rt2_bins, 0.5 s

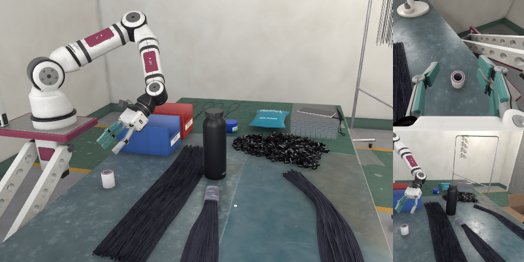R 143 -326 143, -72 42 -55, 49 87 1, 72. Camera -723 -905 575, 89 28 -36, 29 -96 -3

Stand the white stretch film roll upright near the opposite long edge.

0 129 128 132 128 128 128 103
